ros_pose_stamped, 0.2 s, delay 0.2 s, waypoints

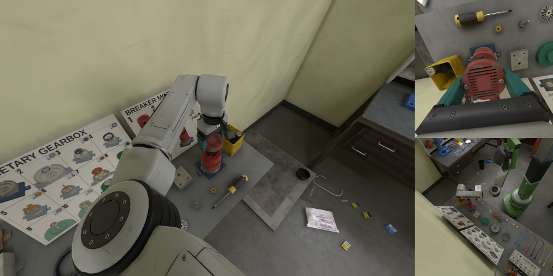R 853 135 195, 0 0 -100, -58 81 0, 83. Base. Head -6 52. Camera 517 187 651, 61 -6 -79, -10 -99 0
pose: {position: {x: 0.8527, y: 0.1353, z: 0.1952}, orientation: {x: 0.305, y: -0.952, z: 0.000, w: 0.001}}
gripper: {position: 0.0832}
base: {forward: 0.0000, left: 0.0000, turn_left: 0.000}
head: {pan: -0.104, tilt: 0.908}

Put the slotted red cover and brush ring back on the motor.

pose: {position: {x: 0.8526, y: 0.1358, z: 0.1834}, orientation: {x: 0.308, y: -0.951, z: 0.002, w: 0.000}}
gripper: {position: 0.0732}
base: {forward: 0.0001, left: -0.0002, turn_left: 0.000}
head: {pan: -0.111, tilt: 0.908}
